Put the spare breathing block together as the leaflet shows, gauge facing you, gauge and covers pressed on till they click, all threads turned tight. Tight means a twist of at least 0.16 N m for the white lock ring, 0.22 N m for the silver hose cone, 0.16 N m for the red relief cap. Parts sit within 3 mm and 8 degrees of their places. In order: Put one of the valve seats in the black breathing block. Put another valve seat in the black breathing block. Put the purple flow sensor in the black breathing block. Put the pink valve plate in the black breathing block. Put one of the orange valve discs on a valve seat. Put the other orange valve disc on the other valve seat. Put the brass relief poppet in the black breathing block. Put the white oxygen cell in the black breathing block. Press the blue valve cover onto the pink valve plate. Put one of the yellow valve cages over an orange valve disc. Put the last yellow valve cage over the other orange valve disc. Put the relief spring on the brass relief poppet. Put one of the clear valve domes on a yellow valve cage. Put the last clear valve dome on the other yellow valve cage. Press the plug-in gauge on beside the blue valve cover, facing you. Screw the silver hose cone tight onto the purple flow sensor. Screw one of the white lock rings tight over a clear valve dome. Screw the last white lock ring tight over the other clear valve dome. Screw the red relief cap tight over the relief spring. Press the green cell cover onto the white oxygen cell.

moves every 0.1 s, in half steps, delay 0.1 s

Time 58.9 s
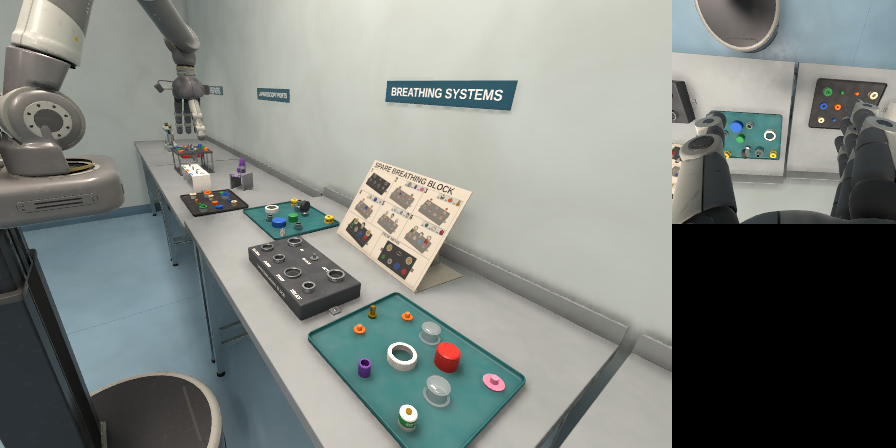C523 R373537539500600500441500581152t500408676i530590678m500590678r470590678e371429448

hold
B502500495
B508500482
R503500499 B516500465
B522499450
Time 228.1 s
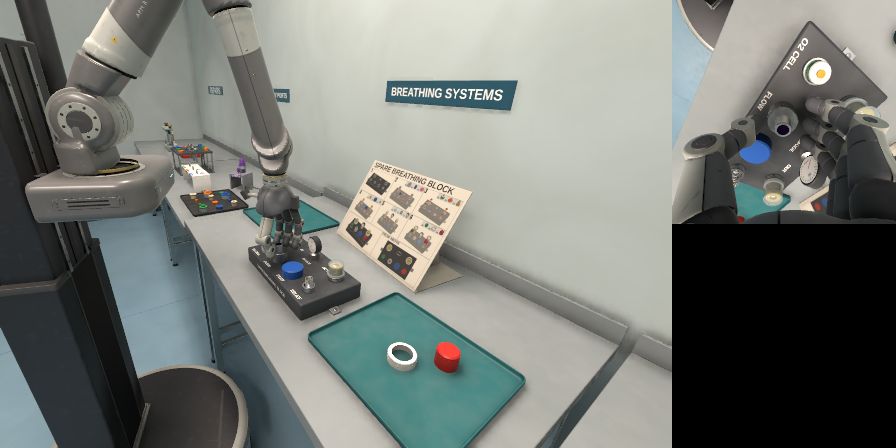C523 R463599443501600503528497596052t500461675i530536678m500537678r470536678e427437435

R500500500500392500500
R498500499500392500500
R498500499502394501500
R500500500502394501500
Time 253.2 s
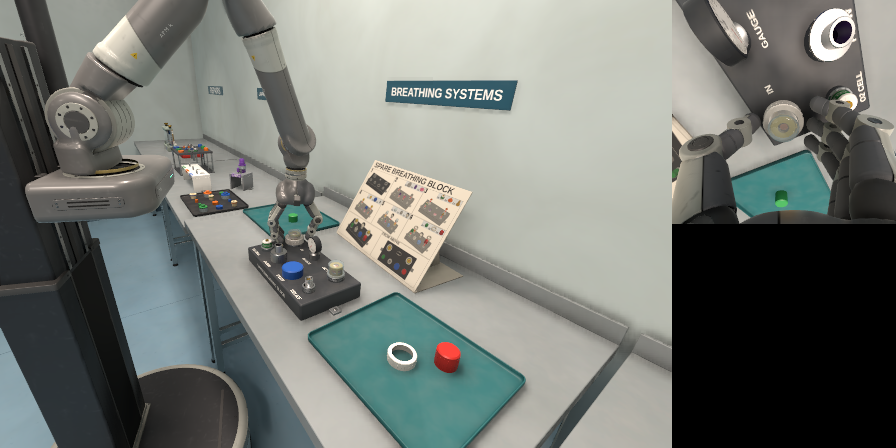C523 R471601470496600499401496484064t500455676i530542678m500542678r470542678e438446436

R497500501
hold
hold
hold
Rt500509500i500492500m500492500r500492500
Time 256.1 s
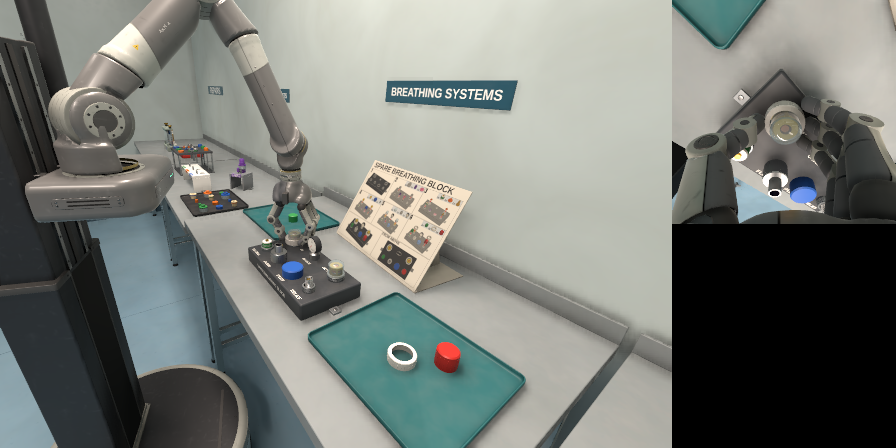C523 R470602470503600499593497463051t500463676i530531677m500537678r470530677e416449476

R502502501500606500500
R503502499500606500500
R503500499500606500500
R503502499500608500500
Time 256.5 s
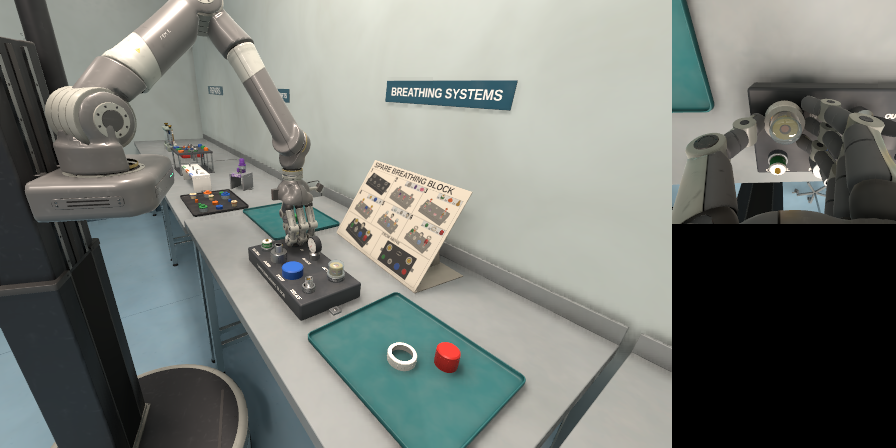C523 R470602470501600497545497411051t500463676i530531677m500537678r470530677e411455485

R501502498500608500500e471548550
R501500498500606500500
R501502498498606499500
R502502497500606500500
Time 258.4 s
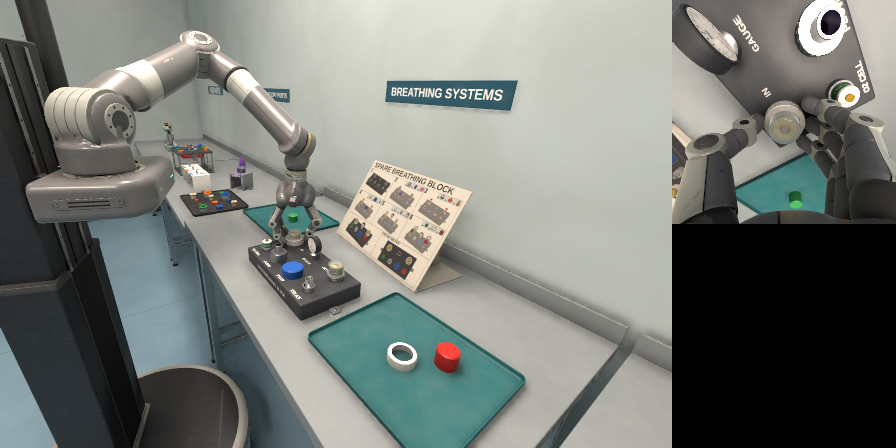C523 R471602470497600500400497501053t500462676i530531677m500538679r470530677e399480506

R498498499500458500500t500494500i500509501m500507500r500510501e504488493
R500500500500436500500t500494500i500508501m500503500
R500500500500418500500t500495499i500506500r500507500
R500500500500402500500t500498500i500503500m500499500r500503500
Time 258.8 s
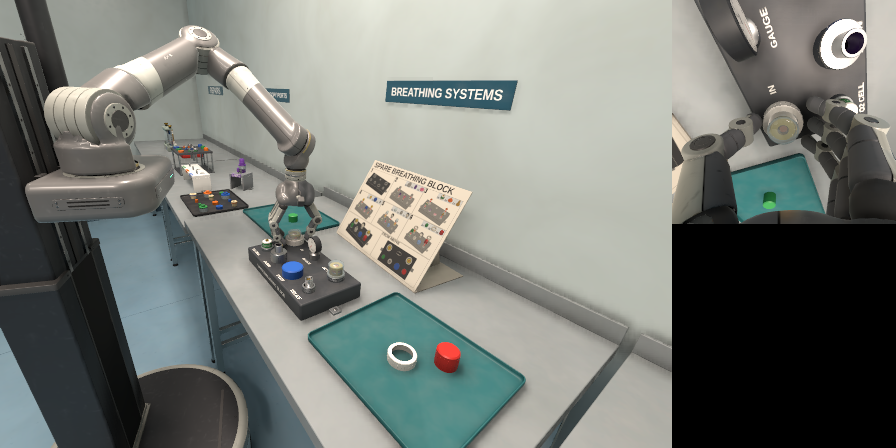C523 R470602469497600499405497469064t500456676i530539678m500544679r470539678e400476505

R500498500500392500500t500500499i500502500
R500498500500388500500t500501500r500501500
R501500498500388500500
R500500500500388500500
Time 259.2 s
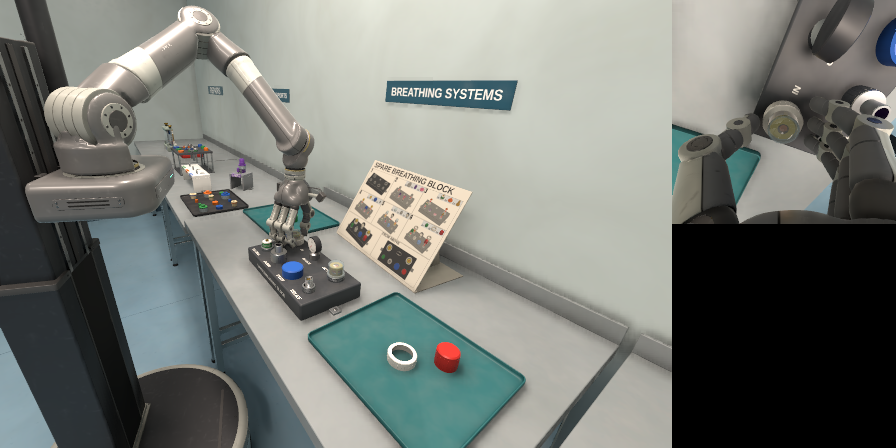C523 R470602469499600497466497406065t500455676i530542678m500543679r470542678e405463495

R500498500500388500500
R500498500500388500500
R500500500500388500500e527464453
R500500500500386500500
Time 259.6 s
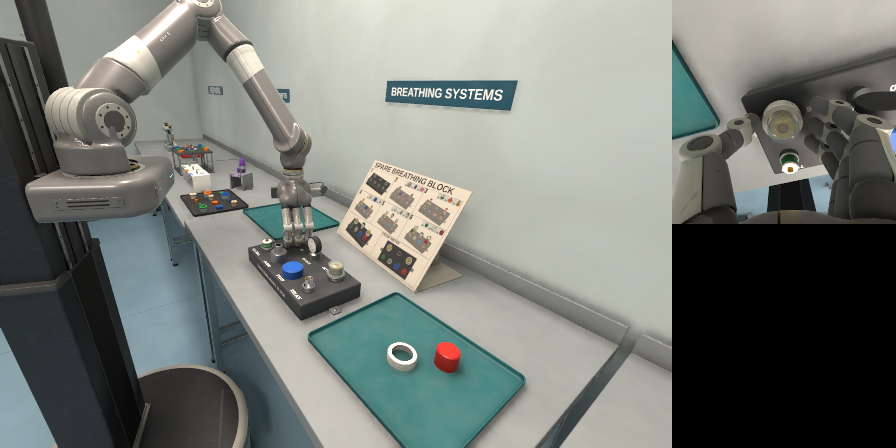C523 R471602469501600497540497408065t500455676i530542678m500543679r470543678e410456487

R500500500500388500500
R500498500500388500500
R500498500500388500500
R500500500500388500500
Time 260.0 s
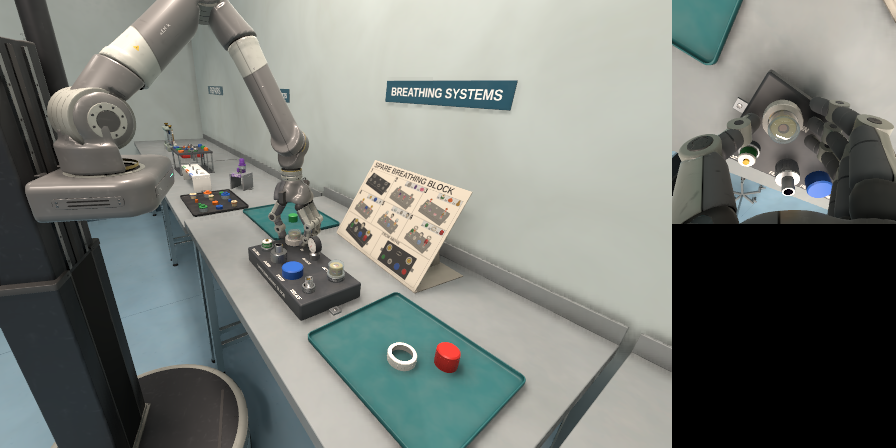C523 R471602470504600499596496472065t500455676i530542678m500543679r470543678e416449475

R500500500499388502500
R502500501499388502500
R500500500500388500500e527492453
R500498500502388501500
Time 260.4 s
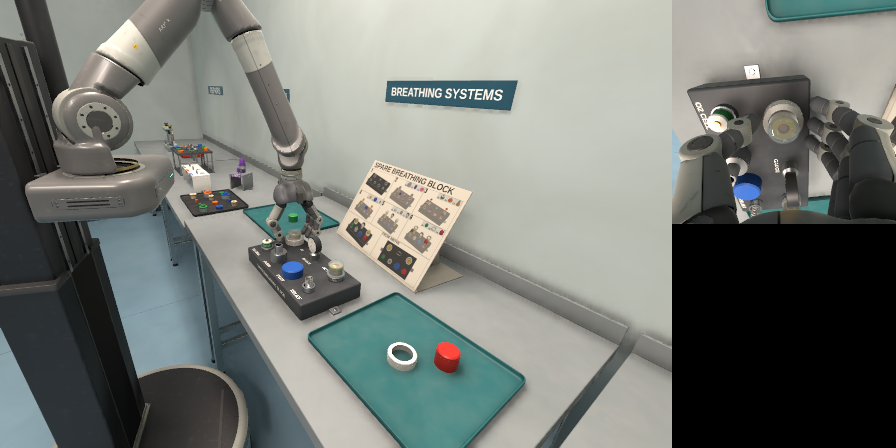C523 R471602470503600501583497556065t500455676i530542678m500543679r470543678e424445462

R499498502502388501500
R500500500500390500500
R498500499500388500500
R498500499500388500500
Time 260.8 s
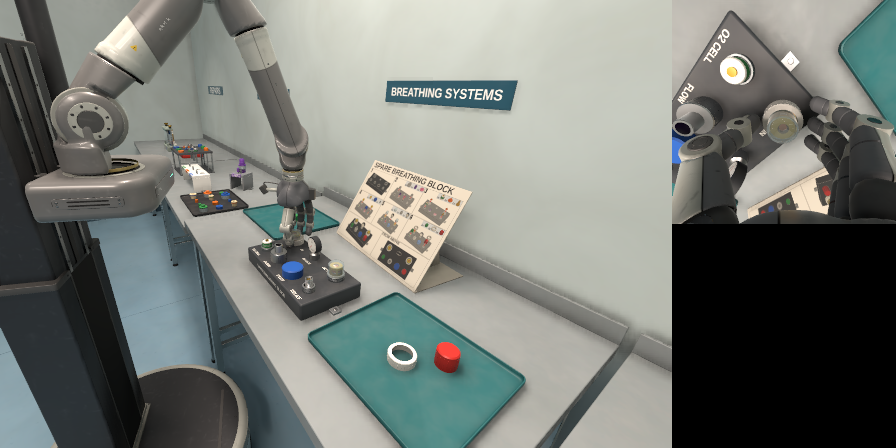C523 R471602470501600503512497599065t500455676i530542678m500543679r470543678e429444452

R500500500500390500500e518504469
R500502500500388500500
R500502500500388500500
R498500499500388500500
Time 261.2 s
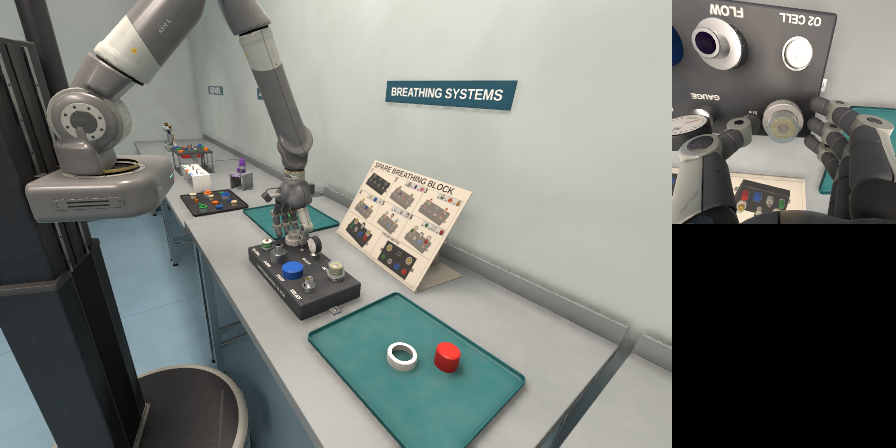C523 R470602470498600502424497565065t500455676i530542678m500543679r470543678e435445442

R500498500500392500500
R500498500500408500500e511504481
R500500500500430500500
R498502499500462500500
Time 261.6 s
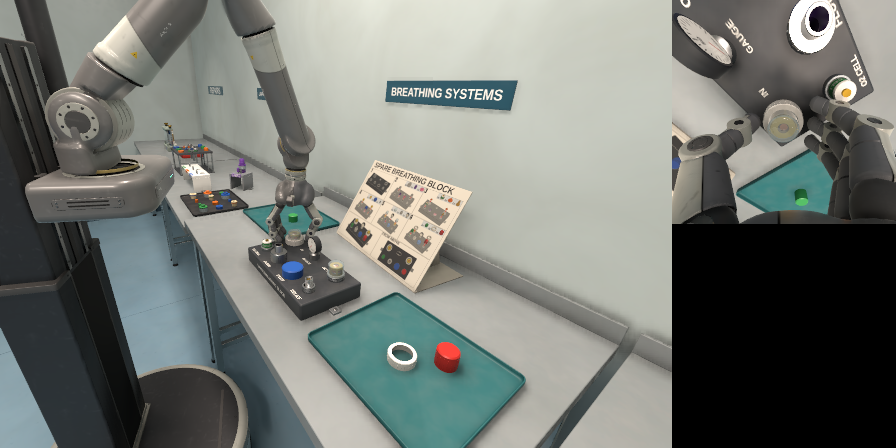C523 R470602470497600500400497501065t500455676i530542678m500543679r470543678e437446438

hold
R500500500
hold
R500500500500500500500t500504500i500496500m500495499r500496500
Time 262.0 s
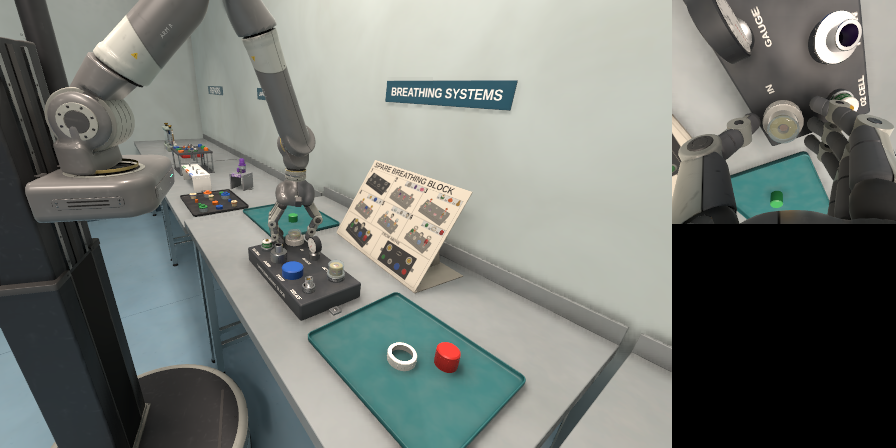C523 R470602470497600500401497484065t500455676i530542678m500543679r470543678e438446437

Rt500512500i500488500m500488499r500488500
R500502500t500512500i500488500m500488500
R500504500t500508500i500488500m500488500r500488500
R498504499500504500500t500502499i500501500m500498500r500501500
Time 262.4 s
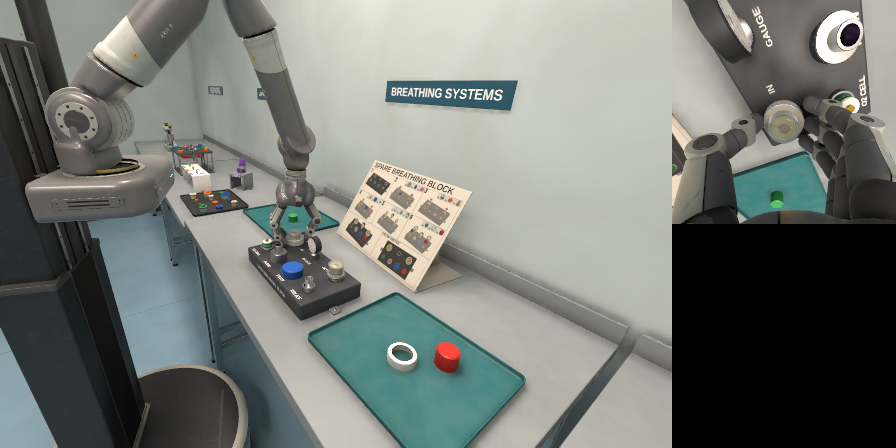C523 R471602470497600500401497484053t500461676i530532678m500537679r470532678e438447437

R498504499500518500500t500507498i500501499m500495498r500501499
R500504500499536502500t500513497i500499499m500493498r500499499
R500504500499558502500t500515497i500496499m500492498r500496499
R498504499500578500500i500496499m500490498r500496499
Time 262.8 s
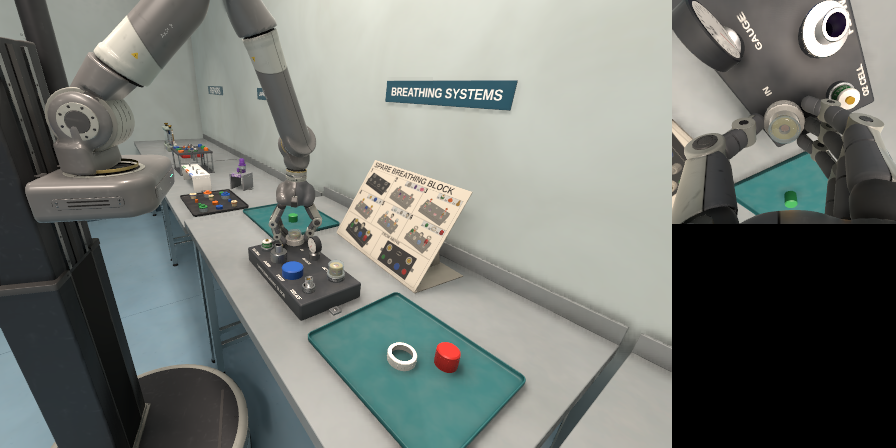C523 R471602470496600500400496503052t500462676i530530677m500538678r470531677e438447438

R498502499500596500500t500514497i500496499m500488498r500496499
R497502498500608500500t500513497m500487498
R497502498500612500500
R498502499500614500500e480496539
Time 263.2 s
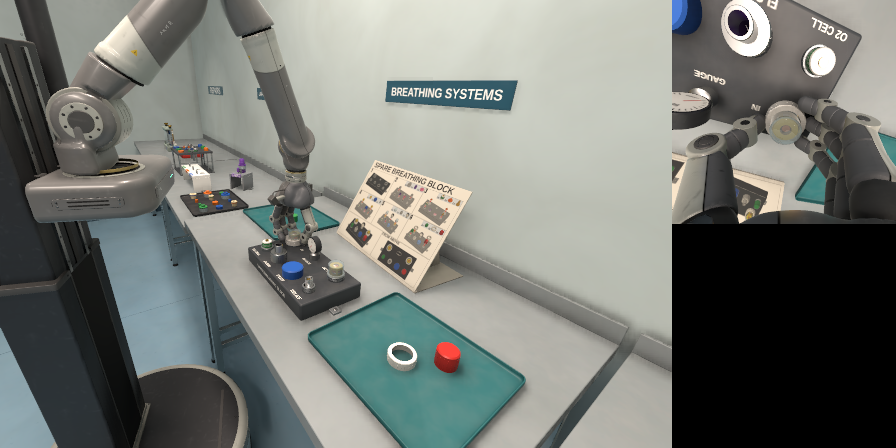C523 R471603469498600502428497570052t500464676i530526676m500539678r470527676e435446442

R498502499500614500500
R497502501500614500500
R497502501500612500500
R497502501500614500500
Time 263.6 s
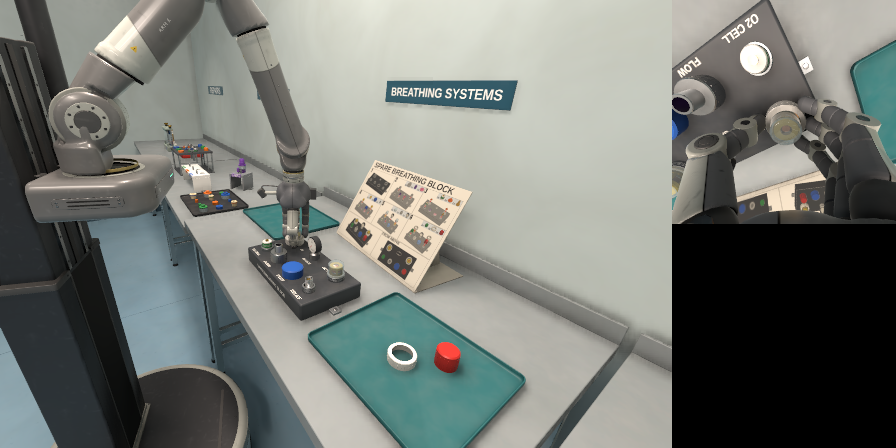C523 R470603469501600504517496599052t500464676i530526676m500539678r470526676e430444452

R498502503500614500500e473504551
R498502503500614500500
R499502502500612500500
R501502503500612500500
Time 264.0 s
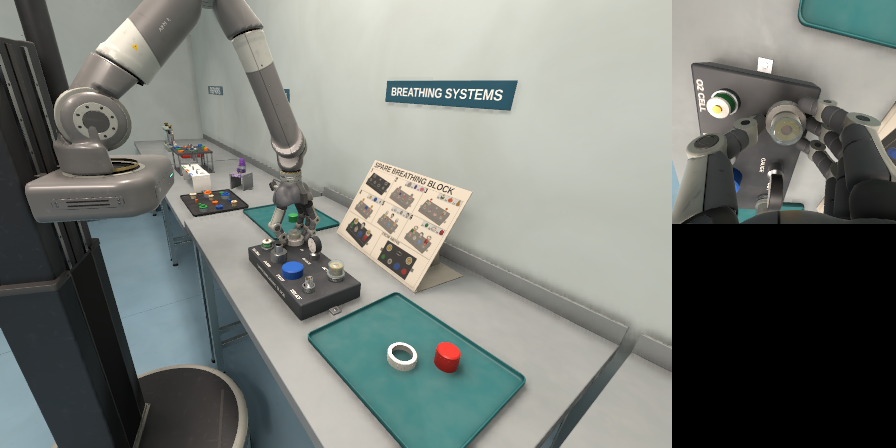C523 R470603469503600502585496552052t500464676i530526676m500539678r470526676e424445462

R501502503500614500500
R501502503498614499500e463524569
R503502502498614499500
R503504502500614500500
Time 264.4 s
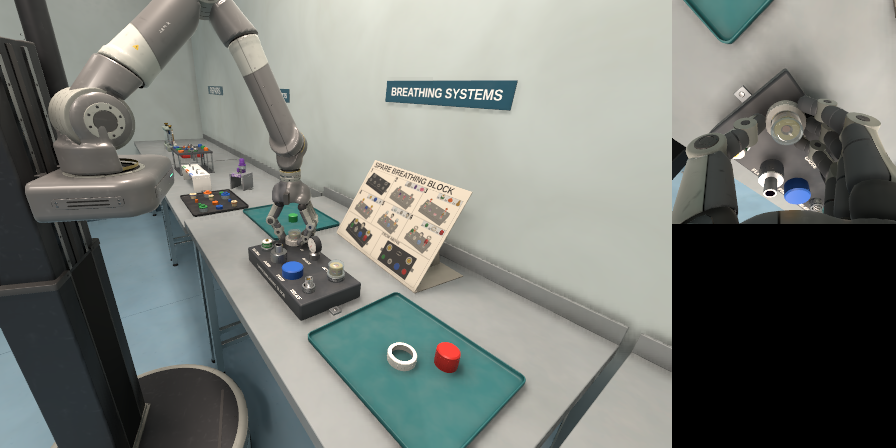C523 R470603470503600499598497480052t500464676i530526676m500539678r470526676e418448472

R504502500500612500500
R504502500500614500500
R504504500500614500500e467546562
R504502498500612500500
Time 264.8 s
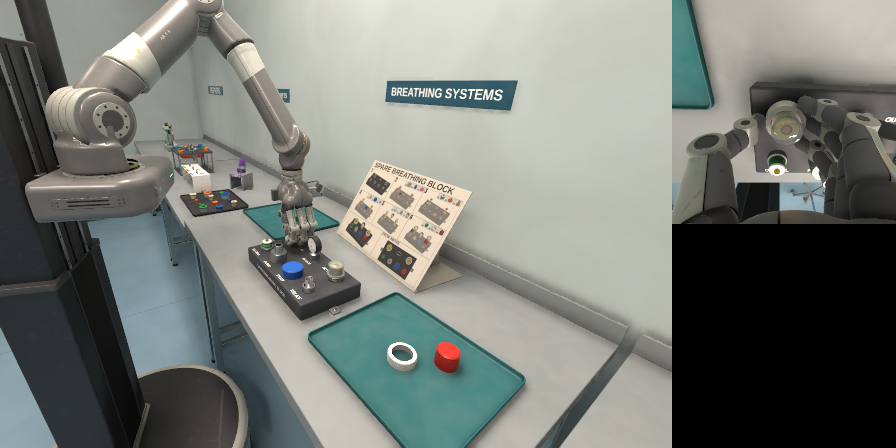C523 R470603470501600497548497412052t500464676i530526676m500539678r470526676e411455485

R504502498498614499500
R504504498498614499500
R503502495500614500500
R503502495500614500500
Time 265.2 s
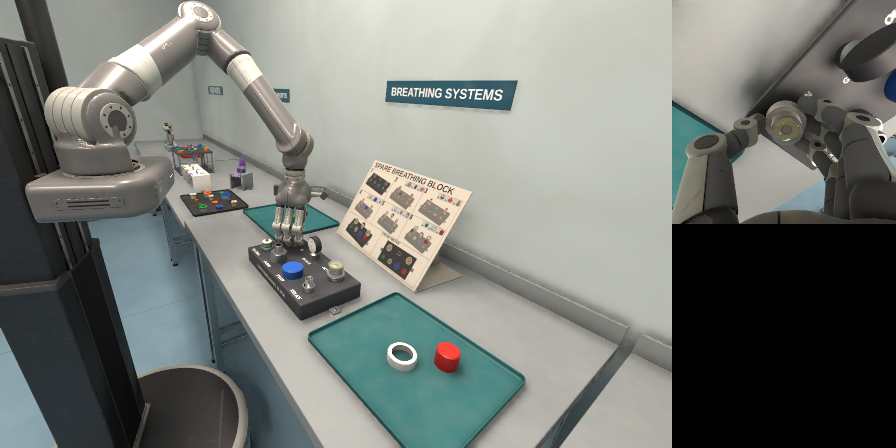C523 R471603470498600497456496410052t500464676i530526676m500539678r470526676e404467498

R503504495500614500500
R500502496500610500500
R500502496500596500500
R500502496500578500500
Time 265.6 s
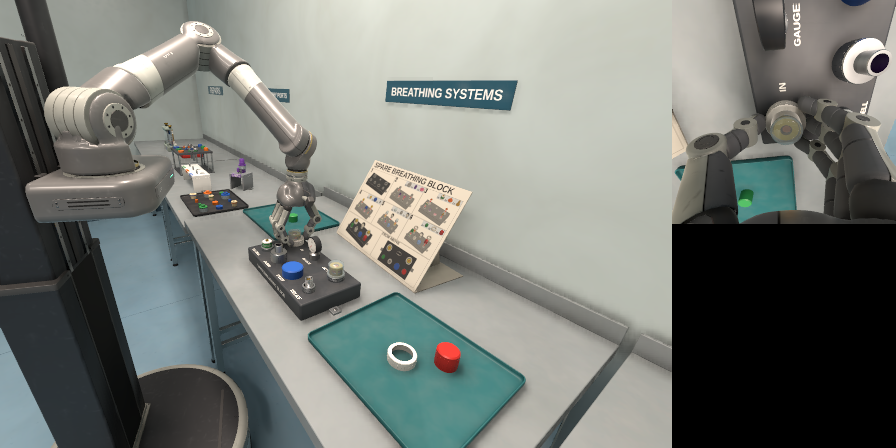C523 R471603470496600499405496470052t500464676i530526676m500539678r470526676e401477505

R499502497500558500500
R499502497500542500500i500499500m500484497r500498500
R499502497498524499500
hold
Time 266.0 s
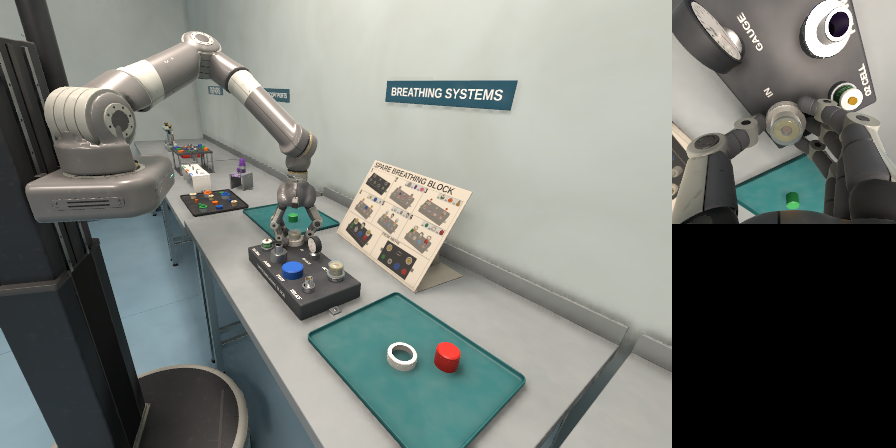C523 R471603470496600500400496501050t500465675i530525676m500538678r470526676e399481507

R498502499
hold
R498502499502504501500
R498502499500510500500
R498502499500516500500
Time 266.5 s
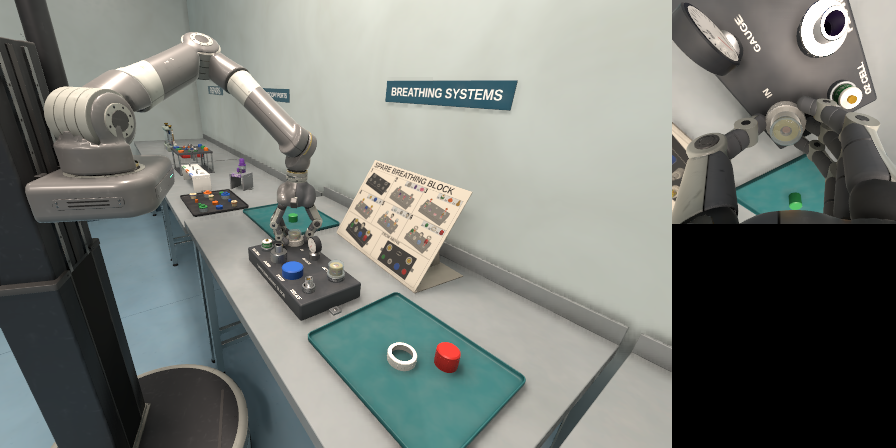C523 R471603470496600500400496501050t500465675i530525676m500538678r470526676e399480507

R498502499500518500500
R499502497500518500500
R498502499500514500500
hold
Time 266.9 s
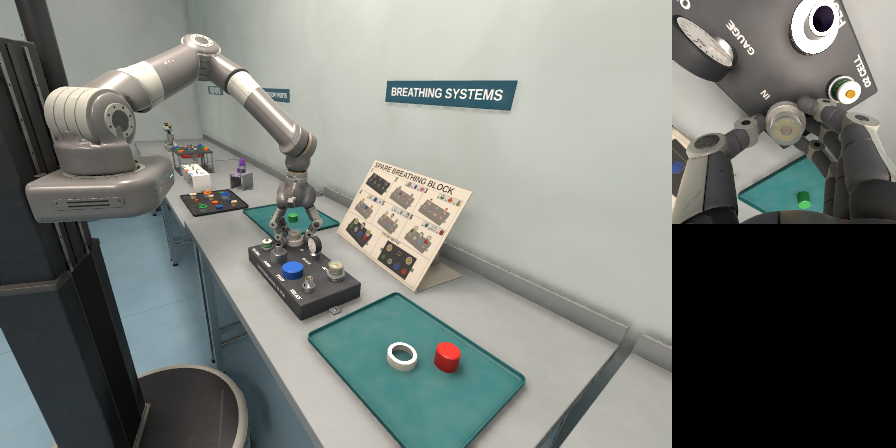C523 R471603470497600500401497511050t500465675i530525676m500538678r470525676e399482507

hold
Rt500509498m500488498
R498504499t500503499m500496499r500499500
Rt500499500i500501500m500501500r500501500
Rt500498500i500502500m500502500r500503500
Rt500497500i500504500m500503500r500504500
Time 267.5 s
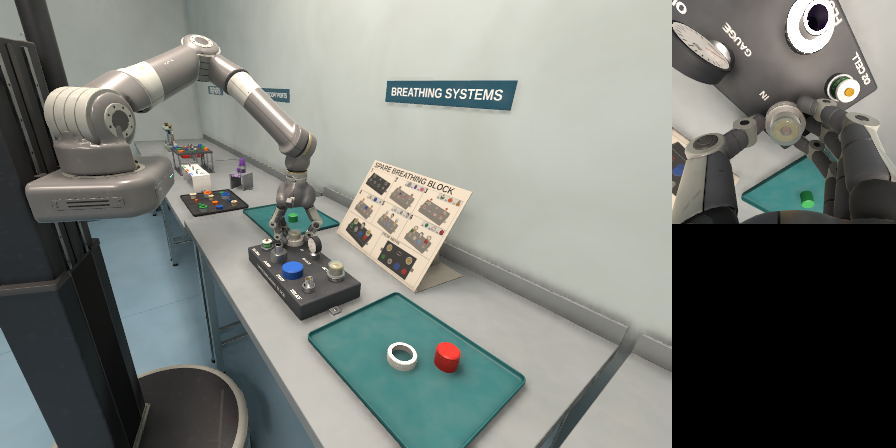C523 R471603470496600500401496513054t500463675i530526676m500540678r470526676e399482508

R500500500t500496500i500505500m500504500r500505500e498506503
R500484500t500490500i500515501m500508500r500514501e493496500
R502464497500496500500i500514501m500505500r500514501
R512444479500476500500t500495500i500511501m500501500
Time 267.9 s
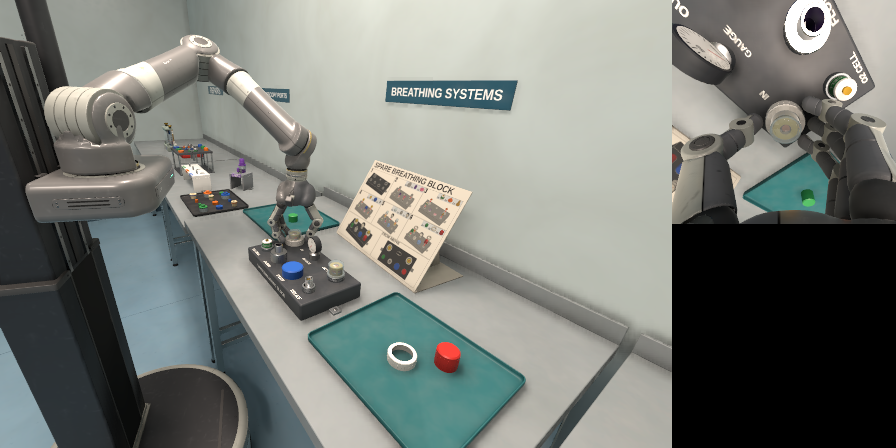C523 R471601470497600500401497514065t500457675i530535677m500545678r470535677e398482508

R526434459500452500500m500497500
R538448441502432501500i500503501
R545468429500418500500
R549482427500412500500t500501500
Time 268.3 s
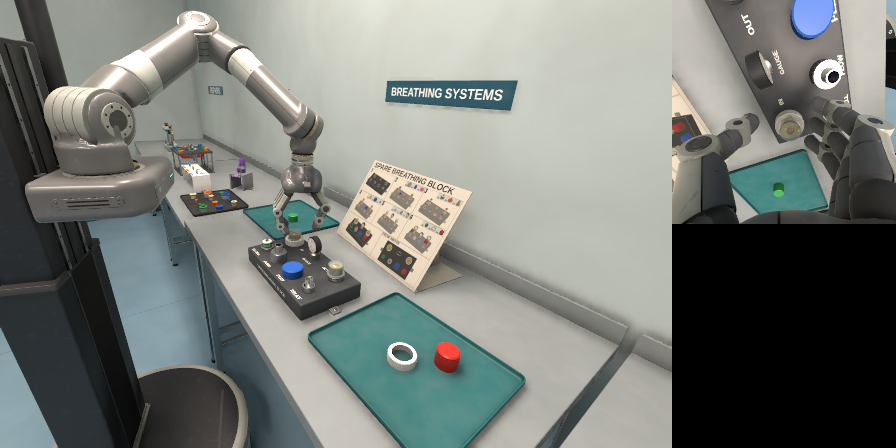C523 R479588457497600499407497465067t500454675i530543678m500544678r470543677e407466496

R548488428500412500500
R546492427500412500500
R546494427498412499500
R546498427498412499500
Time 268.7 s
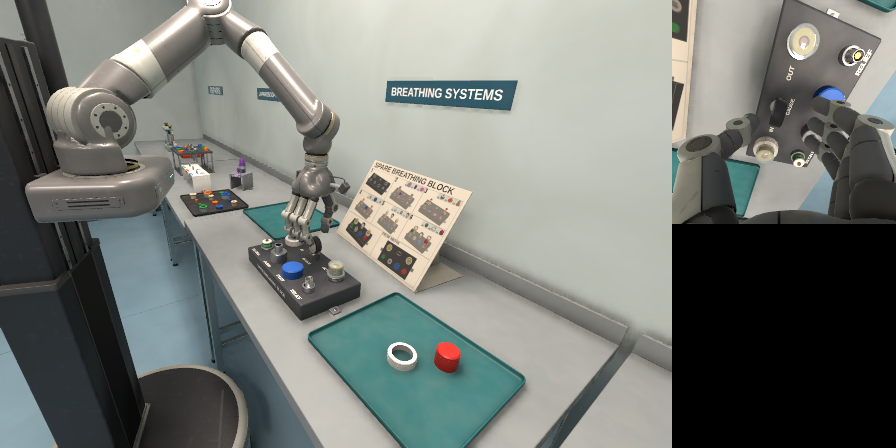C523 R488587443498600498443497418066t500454675i530544678m500544678r470543677e418459485

R546500427500412500500
R546502427500410500500
R546504427500410500500
R546506427501412498500
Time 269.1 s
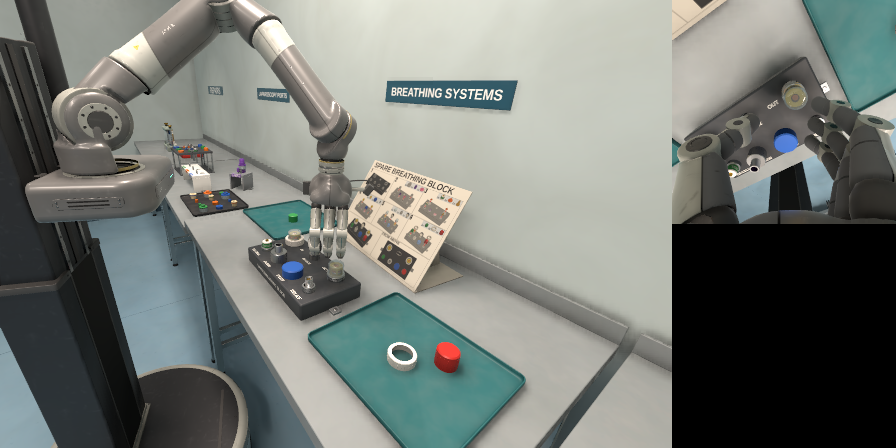C523 R500587425500600497517497401066t500454675i530544678m500544678r470543677e434454463

R546506427501412498500e544498424
R546508427498412499500e541504424
R546510427498412499500e541506417
R546510427501412498500e538510413
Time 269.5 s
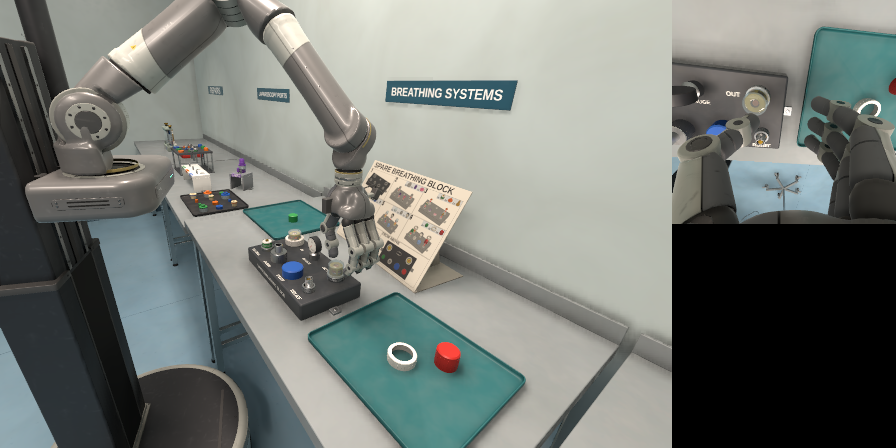C523 R509589411502600497569497428066t500454675i530544678m500544678r470543677e441454450

R546514427501412498500
R546516427500412500500
R548516428500412500500
R546520427501412498500
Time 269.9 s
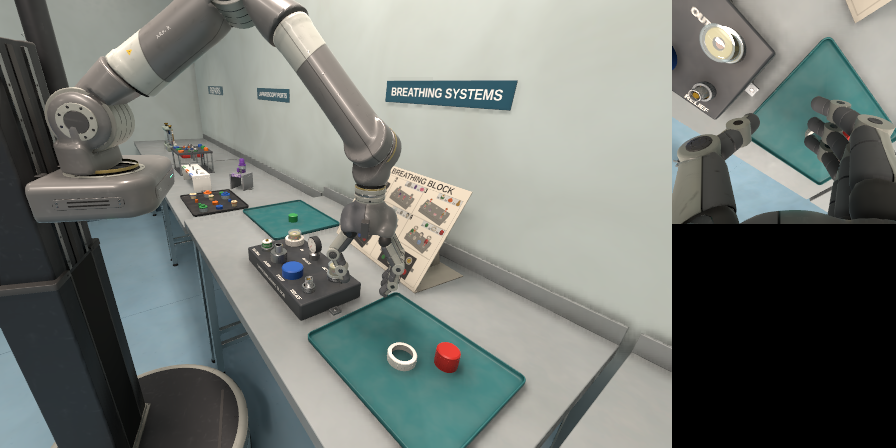C523 R520592395503600499599497488066t500454675i530544678m500544678r470543677e450458431

R546522427501412498500
R545528429501412498500
R544534431501412498500
R540542435499422497500
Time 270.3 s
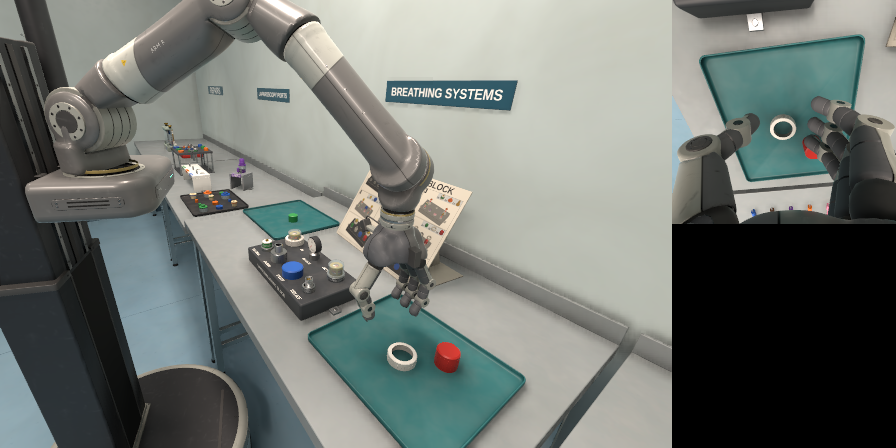C523 R530598379502600502585497553066t500454675i530544678m500543678r470543677e456467411

R534546445499434497500
R521542468498460499500
R510532487498484499500
R503518499
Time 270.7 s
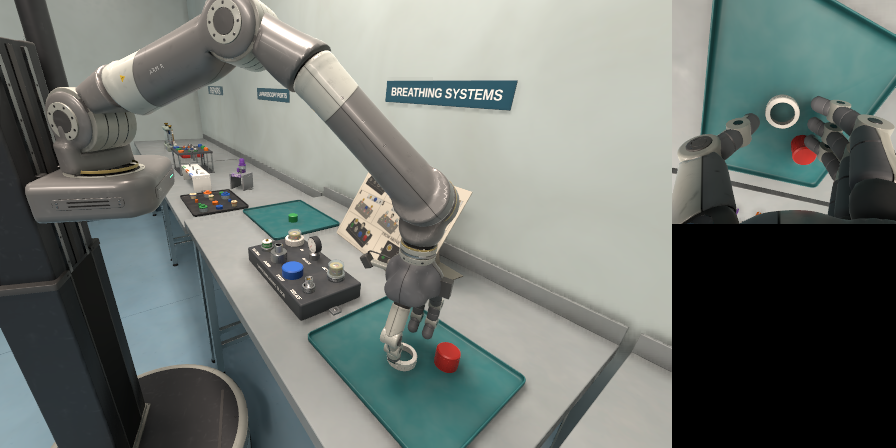C523 R536607369501600503556497583066t500454675i530544678m500543678r470543677e461480398

R498508499
R497504501501500498500
hold
R500498500500500500500
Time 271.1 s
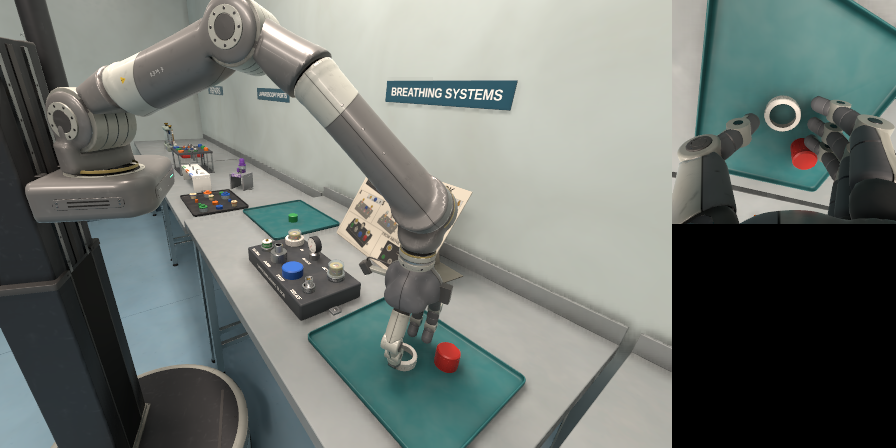C523 R536609369502600503555496583066t500454675i530544678m500543678r470543677e461481397

hold
hold
R499506502
R499512502
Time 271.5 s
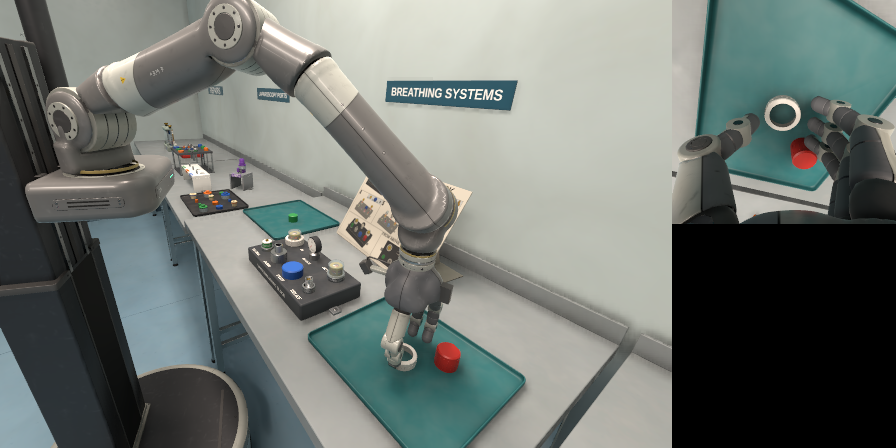C523 R536609369502600503555496583066t500454675i530544678m500543678r470543677e461482397

R499520502
R500522500
R500518500
R502510501e505508507
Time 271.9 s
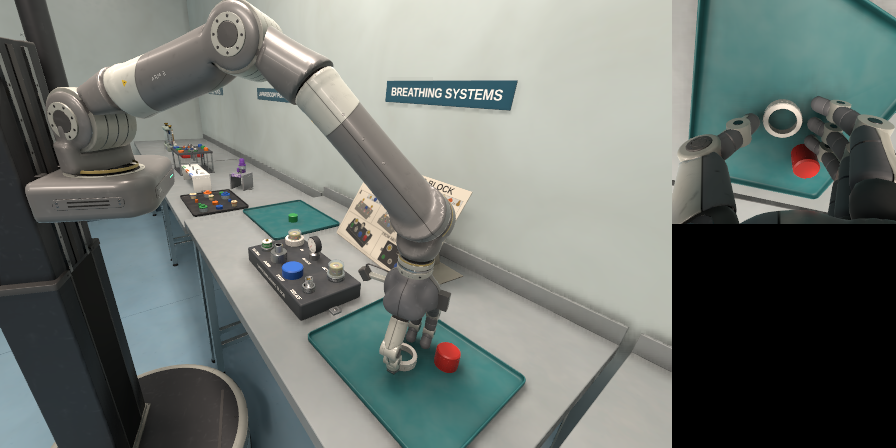C523 R536613369502600503555496583066t500454675i530544678m500543678r470543677e462484397

R500506500
R500502500
hold
hold
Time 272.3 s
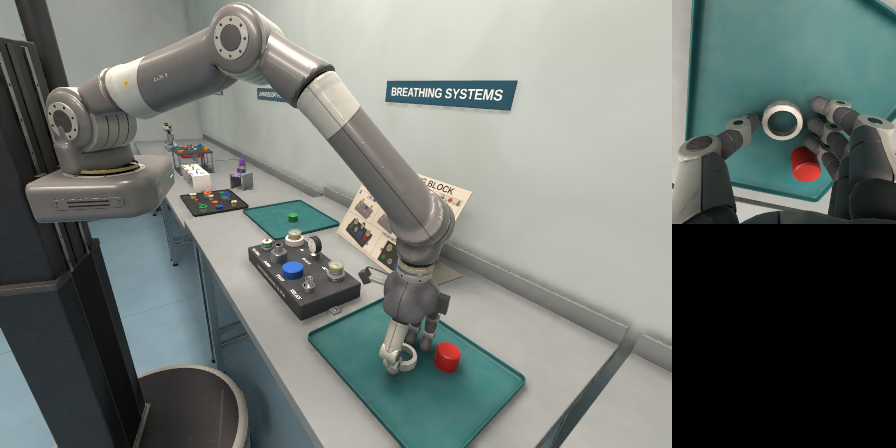C523 R536614369502600503555496583066t500454675i530544678m500543678r470543677e463485398

Rt500508501i500491500m500491500r500492501
R500502500t500512501i500488500m500488500r500489501
Rt500512500i500488499m500487499r500488500
Ri500487500m500492500r500488500
Rt500503499i500500499m500497499r500501500
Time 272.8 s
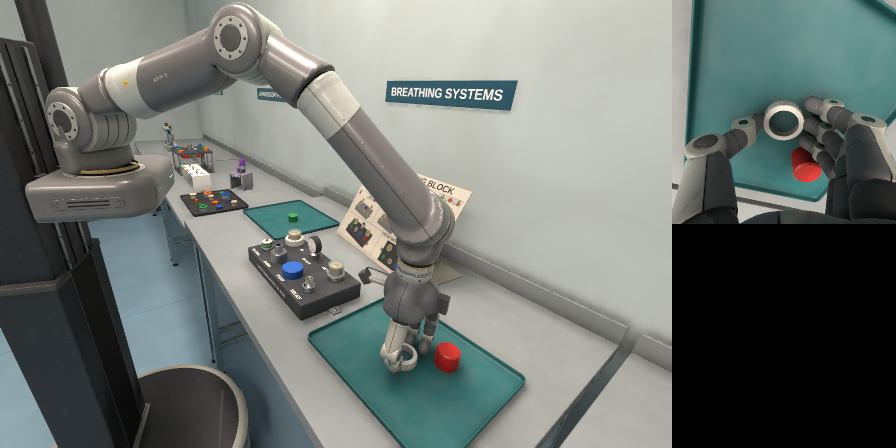C523 R536614369502600503555496583052t500462676i530533678m500536679r470533678e463485398

Rt500506498i500502499m500495498r500502499
Rt500509497i500502499m500493498r500502499
R500498500m500492498r500499499
R500484500t500509498i500497500m500489498r500497499
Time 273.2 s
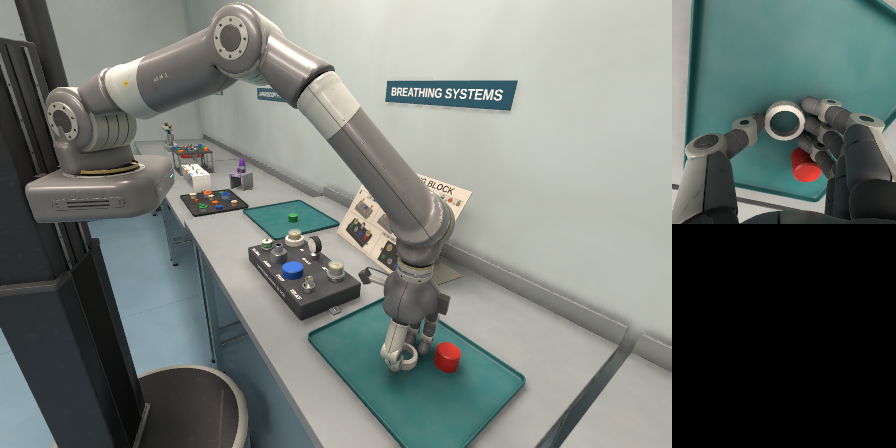C523 R536614369502600503555496583051t500463676i530531677m500538678r470531677e463485398

R498468503500498500500
R492444514500488500500r500498500
R483428529500474500500m500488498
R470426548500456500500
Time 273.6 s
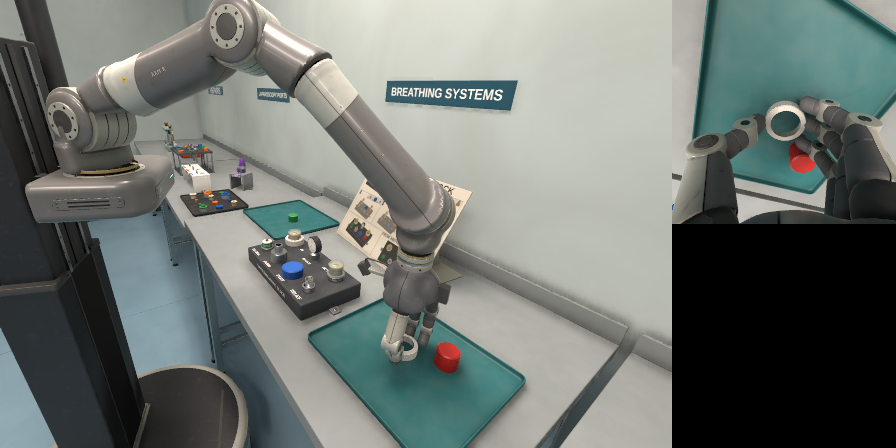C523 R535605371502600503550496587051t500464675i530529677m500538678r470529677e459475399

R460438565499442502500
R455450574499434502500
R454460580501430503500
R452468581501428503500
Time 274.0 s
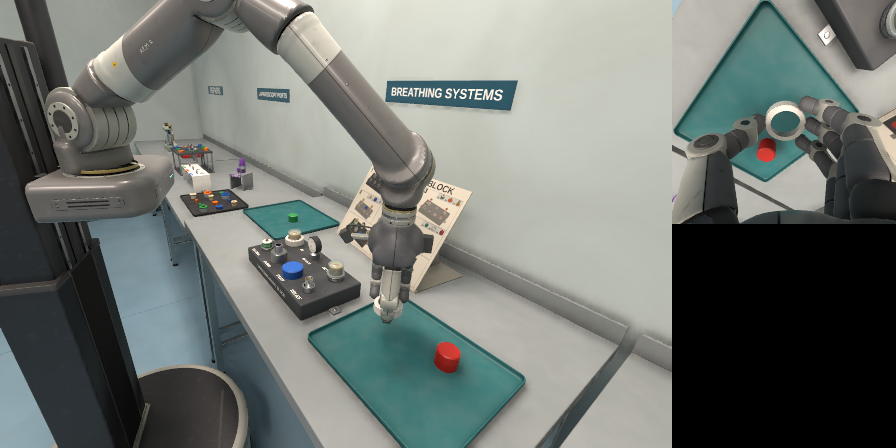C523 R528594383501600503514497599051t500464675i530528677m500538678r470528677e452463403

R451474582500426500500
R451478582500426500500
R451482582501426503500
R451490582501426503500
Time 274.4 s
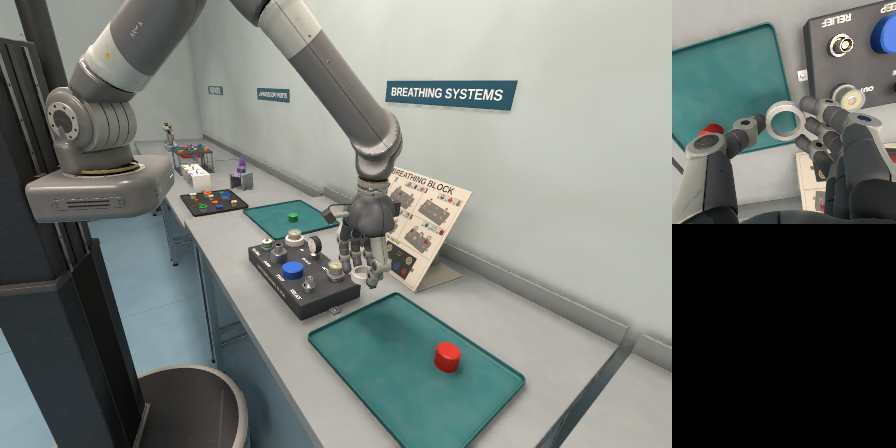C523 R515587404499600503452497588051t500464675i530528677m500538678r470528677e442450407

R453496579501428503500
R456500572499434502500e485482522
R463506560500444500500e491488520
R475514539502466501500
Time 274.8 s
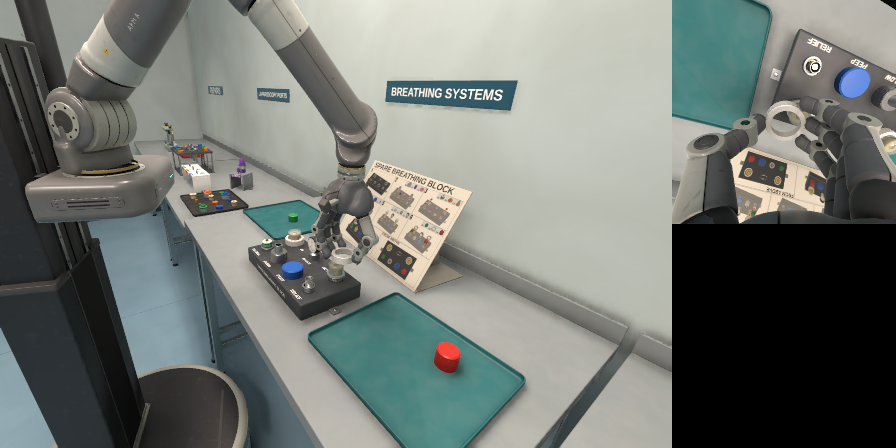C523 R506586418497600501417497555051t500464675i530528677m500538678r470528677e439446410

R489518519502484501500
R497514505
R499508502
hold
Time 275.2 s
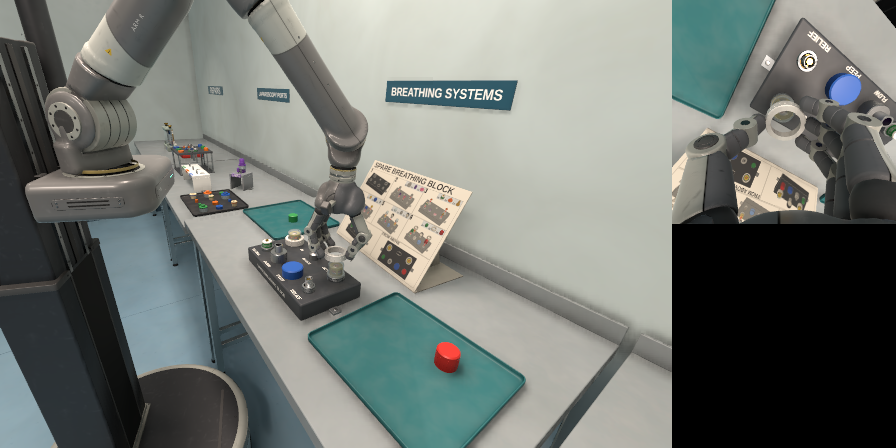C523 R503589424497600501408497540051t500464675i530528677m500538678r470528677e440447411

hold
hold
R502504497501500503500
R505508496
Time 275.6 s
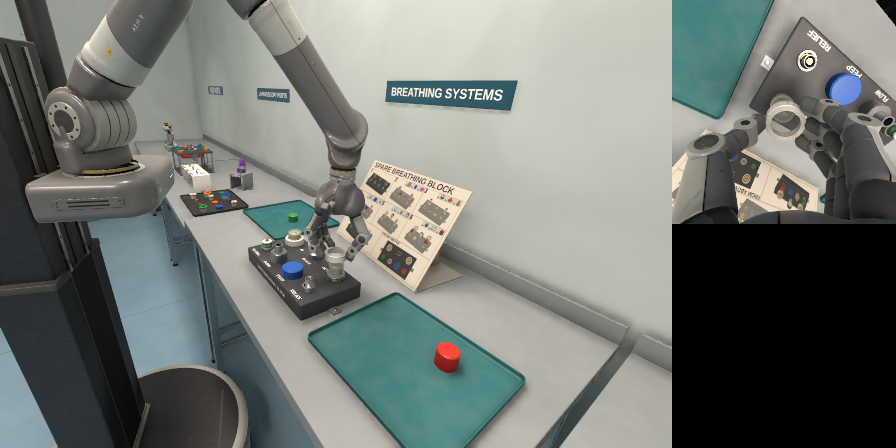C523 R503590424497600502409496540051t500464675i530528677m500538678r470528677e440447411

R505514496501500503500
R503516499
R500520500
R500520500
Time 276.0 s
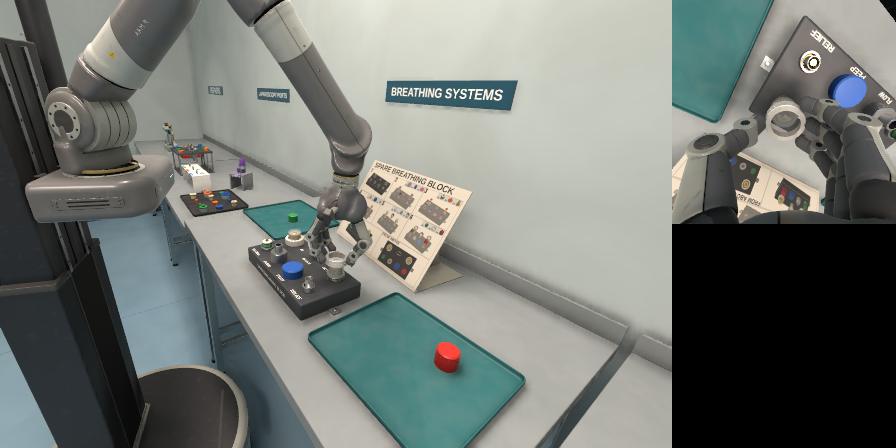C523 R503593424495600502409494540051t500464675i530528677m500538678r470528677e442450410

R500520500
R500522500
R500522500
R500520500
